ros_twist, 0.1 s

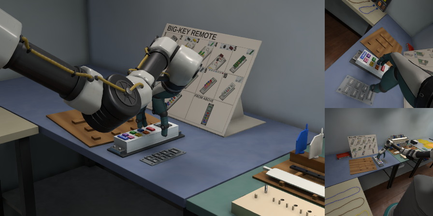R 511 -469 65, 0 2 -100, 70 71 1, 74, tips 15 2 124, 24 91 126, 6 91 125, -10 40 65, -21 39 60. Base. Camera -866 -582 582, 95 6 -32, 6 -100 -1

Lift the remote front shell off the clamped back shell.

twist: {linear: {x: 0.079, y: 0.049, z: -0.011}, angular: {x: 0.01, y: -0.06, z: 0.00}}
gripper: {position: 0.064}
thumb: {thumb_x: 0.010, thumb_y: 0.078, thumb_z: -0.002}
index: {index_x: -0.009, index_y: -0.034, index_z: 0.000}
middle: {middle_x: -0.010, middle_y: -0.041, middle_z: 0.000}
ring: {ring_x: 0.000, ring_y: 0.000, ring_z: -0.011}
little: {little_x: -0.003, little_y: 0.000, little_z: -0.010}
cmd_vel: {linear: {x: 0.000, y: 0.000}, angular: {z: 0.00}}
